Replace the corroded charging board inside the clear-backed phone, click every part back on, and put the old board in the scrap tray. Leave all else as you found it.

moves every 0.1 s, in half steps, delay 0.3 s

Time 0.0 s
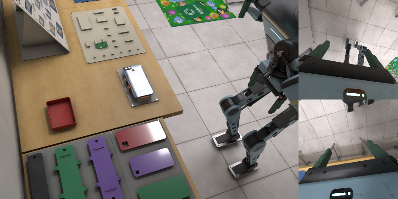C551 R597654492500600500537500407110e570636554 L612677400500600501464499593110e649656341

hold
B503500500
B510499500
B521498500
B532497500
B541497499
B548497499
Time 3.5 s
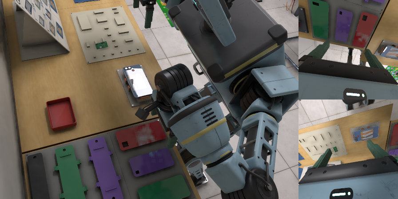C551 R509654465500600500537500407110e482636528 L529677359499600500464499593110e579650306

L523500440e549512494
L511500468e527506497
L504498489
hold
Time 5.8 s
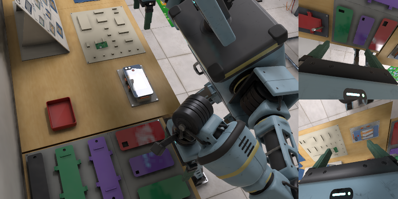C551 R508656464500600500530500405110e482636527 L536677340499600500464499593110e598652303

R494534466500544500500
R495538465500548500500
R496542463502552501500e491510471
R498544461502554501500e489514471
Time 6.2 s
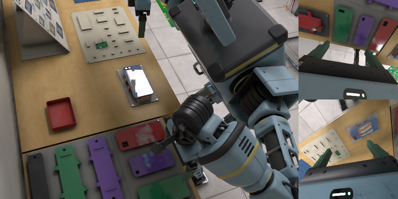C551 R507663457501600500499500400110e480638522 L536677340499600500464499593110e598652303

R498548461499556502500e490516473
R498548463499556502500e493514472
R500548464499554502500e493514472
R501548465499552502500e493516472
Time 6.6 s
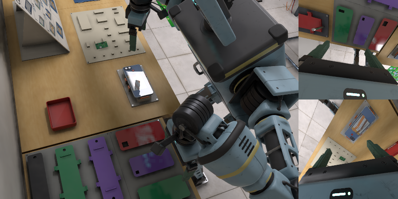C551 R507672449501600501459501409110e478641516 L536677340499600500464499593110e598652303

R505546468499550502500e493518472
R505542472499546502500
R506540477499540502500
R505536480498536499500
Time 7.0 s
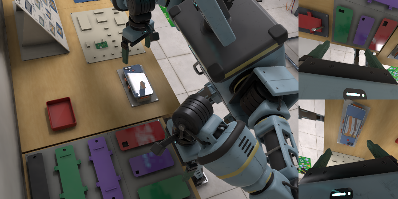C551 R507682442501600501430501429110e476644509 L536677340499600500464499593110e598652303

R504530482498530499500
R503524486499524502500
R503516491499518502500
R502510494500510500500
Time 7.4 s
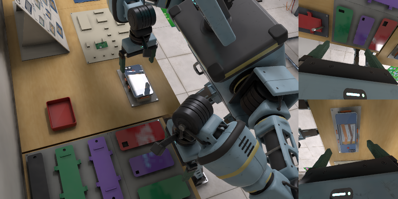C551 R508690437501600500412501453110e475647505 L536677340499600500464499593110e598652303

R501504498500504500500
hold
R500500500
hold
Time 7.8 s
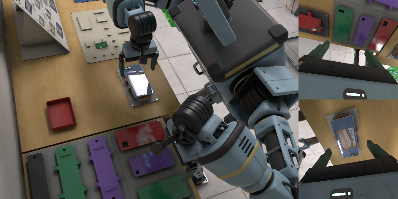C551 R509694435500600500407500464110e475648503 L536677340499600500464499593110e598652303

R500500500500500500473
R502516501
R505544504498498499500
R505556504
R501548503
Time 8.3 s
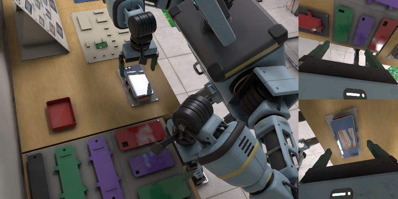C551 R509694435500600500407500464099e475648503 L536677340499600500464499593110e598652303

R502534501
R500516500
hold
R500500500
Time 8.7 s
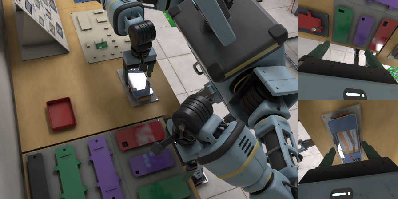C551 R510704435500600499407500463083e474655504 L536677340499600500464499593110e598652303

R500500500500500500484
hold
hold
hold
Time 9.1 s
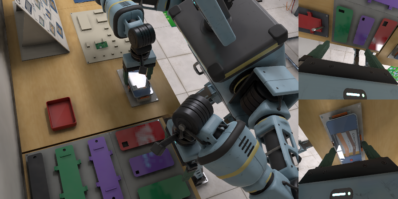C551 R510706435500600499407500463083e474655504 L536677340499600500464499593110e598652303

R500500500500498500500
R500500500500494500500
R500498500500492500500
R500494500
R500490500
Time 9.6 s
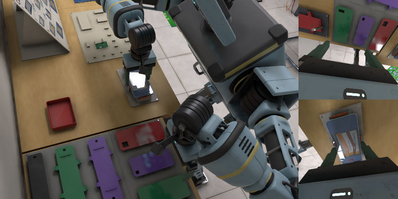C551 R510706435500600499407500462074e474655504 L536677340499600500464499593110e598652303

R500488500500500500500
R500492500500504500500
R500496500
hold
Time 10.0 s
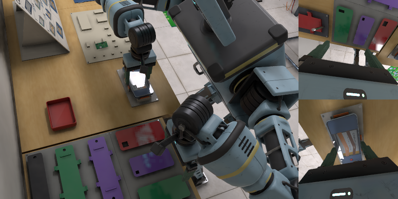C551 R510704436500600499408500460074e474654504 L536677340499600500464499593110e598652303

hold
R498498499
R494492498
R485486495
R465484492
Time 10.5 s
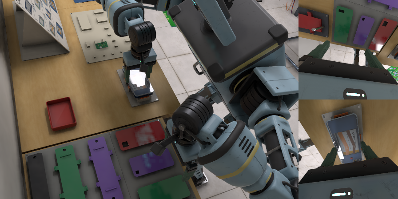C551 R510703436500600499408500461074e474654504 L536677340499600500464499593110e598652303

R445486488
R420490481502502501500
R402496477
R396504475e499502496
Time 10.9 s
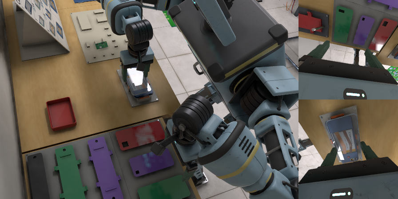C551 R502700434500600499408500461074e474653506 L536677340499600500464499593110e598652303

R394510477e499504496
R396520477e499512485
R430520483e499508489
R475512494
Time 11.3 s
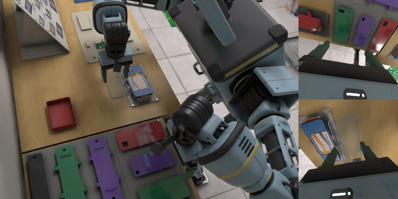C551 R480701428501600500407501462067e474654505 L536677340499600500464499593110e598652303

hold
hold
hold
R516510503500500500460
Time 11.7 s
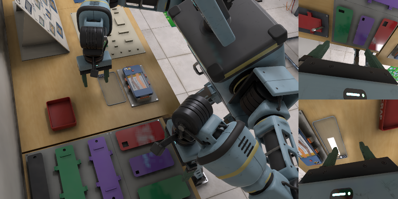C551 R471703426500600500407500462067e474655503 L536677340499600500464499593110e598652303

R532520506500500500460
R535528508500500500460
R533528507500500500460
R524526504500500500463
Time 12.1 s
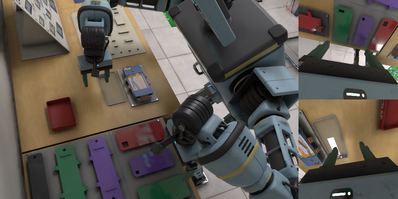C551 R474705427500600500407500462051e474656504 L536677340499600500464499593110e598652303

R512520502
R506512502
R502508501
R500506500
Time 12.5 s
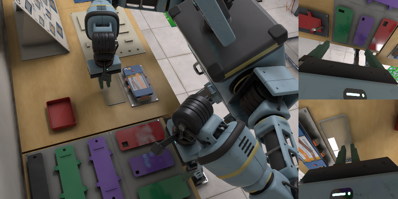C551 R479710428500600500407499462001e474659505 L536677340499600500464499593110e598652303

hold
hold
hold
R500502500
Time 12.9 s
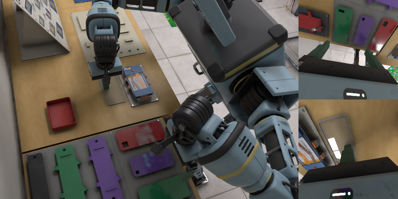C551 R480712428500600500407500462000e474660505 L536677340499600500464499593110e598652303

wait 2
R490502499
R479504495
R473504493
R473504493
R473504493
R473504493
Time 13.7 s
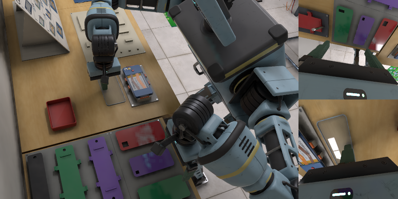C551 R477712427500600500407500462000e474660504 L536677340499600500464499593110e598652303

R473504493
R472502495
R472502495
R472502495
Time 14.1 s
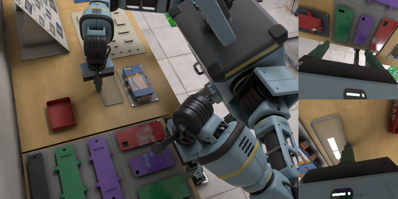C551 R471712426500600500407500462000e474660503 L536677340499600500464499593110e598652303

R475500494500500500500
R477500492
R477500492
R475498494
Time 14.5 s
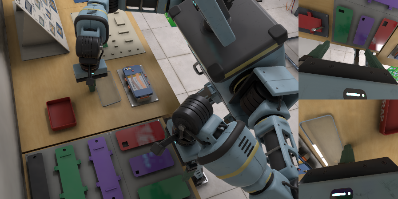C551 R465712424500600500407500462000e474660501 L536677340499600500464499593110e598652303

R475498494
R475500494
R475500494
R477500494
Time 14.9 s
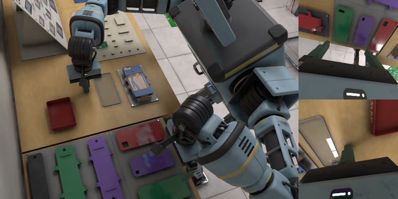C551 R460712423500600500407500462000e474660498 L536677340499600500464499593110e598652303

R486500497
hold
R500500500
hold
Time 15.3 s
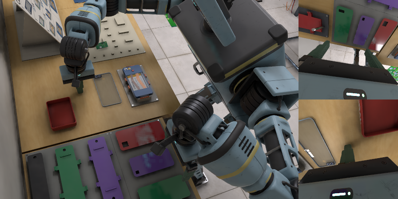C551 R455712422500600500407500462000e474660496 L536677340499600500464499593110e598652303

hold
R500496500
R500492500
R502484501
R508476503
R520466509
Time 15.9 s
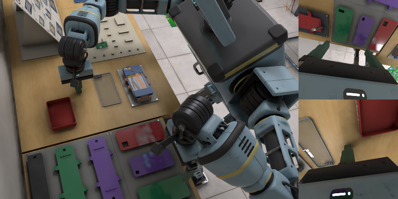C551 R455712422500600500407500462000e474660496 L536677340499600500464499593110e598652303

R536460519500500500540
R555462531500500500540e500476542
R571466539500500500540
R583474543500500500540
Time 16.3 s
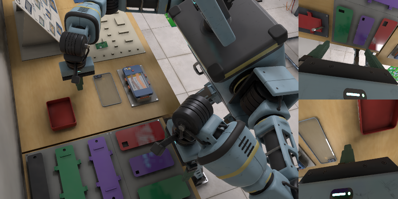C551 R458706423500600500407500462000e474657499 L536677340499600500464499593110e598652303

R585480543501502498540
R586488544501502498540
R586492544501500498540
R586496544501500498540e506490534
